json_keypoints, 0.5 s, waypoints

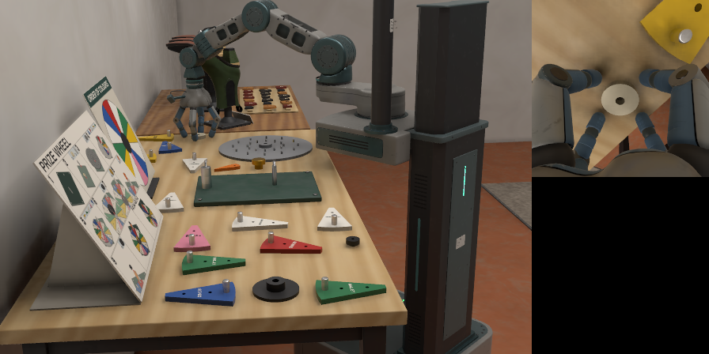R 687 196 17, 0 0 -100, 64 -77 0, 73, tips 0 -46 157, 47 0 157, 0 46 157, -46 0 157. Base. Camera -1088 1562 552, 69 -66 -30, -69 -72 -3
{"arm": {"points": [686.5, 196.8, 137.4, 657.0, 232.1, 17.2, 716.1, 160.4, 17.6], "thumb": [0.0, -46.0, 157.0], "index": [46.5, 0.0, 157.2], "middle": [0.0, 45.9, 157.3], "ring": [-46.1, 0.0, 157.4]}, "base": [0.0, 0.0, 0.000]}

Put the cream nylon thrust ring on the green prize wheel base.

{"arm": {"points": [686.7, 196.9, 137.3, 660.2, 228.8, 17.1, 713.5, 164.1, 17.4], "thumb": [0.0, -42.0, 157.0], "index": [41.5, 0.0, 157.2], "middle": [0.0, 40.9, 157.3], "ring": [-41.3, 0.0, 157.5]}, "base": [0.2, 0.0, 0.000]}
